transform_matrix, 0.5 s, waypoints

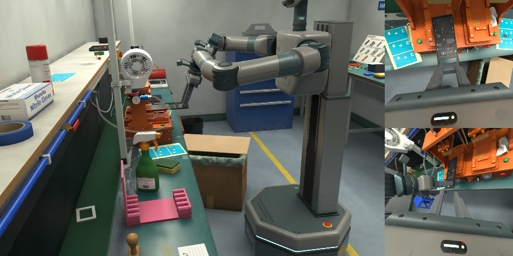R 545 -138 275, 50 56 -66, 0 -77 -64, 31. L 625 -42 167, 32 -17 -93, 0 -98 18, 35. Base. Camera 780 1654 632, -11 -94 -33, -99 13 -3
right matrix: 0.865 0.005 0.502 0.545 -0.319 -0.767 0.557 -0.138 0.388 -0.642 -0.661 0.275; gripper: 0.031
left matrix: 0.947 0.002 0.321 0.625 0.059 -0.984 -0.167 -0.042 0.316 0.177 -0.932 0.167; gripper: 0.035
base: 0.000 0.000 0.000

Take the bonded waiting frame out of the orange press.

right matrix: 0.865 0.004 0.502 0.557 -0.320 -0.767 0.556 -0.124 0.388 -0.641 -0.662 0.259
left matrix: 0.949 0.003 0.315 0.552 0.184 -0.816 -0.547 -0.047 0.255 0.577 -0.776 0.180; gripper: 0.042
